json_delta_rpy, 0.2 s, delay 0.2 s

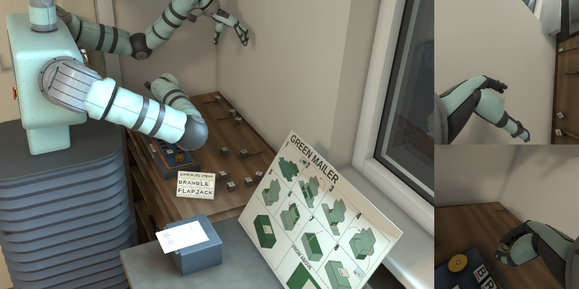R 406 89 98, -12 32 -94, 93 37 0, 14, tips 13 27 104, 20 53 106, 6 53 105. L 597 76 335, 18 12 -98, -81 58 -7, 81, tips 12 10 103, 20 -89 104, 5 -89 105. Base. Camera -43 -1314 933, 33 77 -55, 92 -39 0

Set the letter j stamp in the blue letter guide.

{"right": {"position": {"x": -20.9, "y": -24.6, "z": 0.7}, "rotation": {"roll": -0.1, "pitch": -0.4, "yaw": 16.8}, "grip": 0.00}, "left": {"position": {"x": -0.1, "y": -0.4, "z": 0.1}}}
